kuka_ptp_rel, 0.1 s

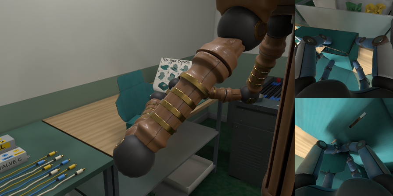R joints 63 29 -96 109 17 -78 -53, 666 -125 17, 46 11 -88, -9 99 8, 3, tips 0 -19 172, 11 -11 169, 0 4 174, -9 -5 178. L joints 71 50 -122 128 24 -59 26, 542 51 79, 46 -43 -77, -55 54 -63, 105, tips 0 63 179, 63 0 179, 2 -62 179, -62 0 179. Torso joints 463. Base. Camera -147 939 642, 59 -73 -33, -78 -63 -1

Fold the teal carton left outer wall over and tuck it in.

R: GRIP(0.0)
L: PTP_REL {A1 -1.36, A2 -0.17, A3 1.16, A4 -0.27, A5 0.84, A6 -2.24, A7 0.48}
L: GRIP(102.1)
